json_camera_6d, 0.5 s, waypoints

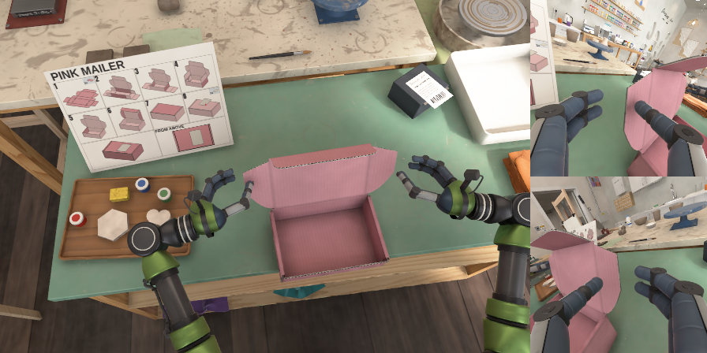R 337 -15 877, -71 -56 44, 71 -50 50, 40, tips 0 -29 145, 12 29 146, -12 28 147. L -63 12 882, 58 -67 46, 79 36 -49, 40, tips 0 29 146, 12 -28 147, -12 -28 146. Base. Camera 1828, -3 -44 -90
{"right": {"position": [0.337, -0.015, 0.877], "rotation": [0.061, -0.667, -0.743, 0.706, -0.497, 0.504], "gripper": 0.040, "thumb": [0.000, -0.029, 0.145], "index": [0.012, 0.029, 0.146], "middle": [-0.012, 0.028, 0.147]}, "left": {"position": [-0.063, 0.012, 0.882], "rotation": [-0.163, -0.649, -0.743, 0.795, 0.360, -0.489], "gripper": 0.040, "thumb": [0.000, 0.029, 0.146], "index": [0.012, -0.028, 0.147], "middle": [-0.012, -0.028, 0.146]}, "base": [0.000, 0.000, 0.000]}

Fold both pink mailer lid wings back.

{"right": {"position": [0.308, -0.026, 0.885], "rotation": [0.050, -0.674, -0.738, 0.681, -0.517, 0.518], "gripper": 0.039, "thumb": [0.000, -0.027, 0.145], "index": [0.012, 0.026, 0.146], "middle": [-0.012, 0.026, 0.147]}, "left": {"position": [-0.031, 0.011, 0.880], "rotation": [-0.179, -0.642, -0.745, 0.826, 0.314, -0.469], "gripper": 0.039, "thumb": [0.000, 0.027, 0.146], "index": [0.012, -0.026, 0.147], "middle": [-0.012, -0.026, 0.146]}, "base": [0.000, 0.000, 0.000]}
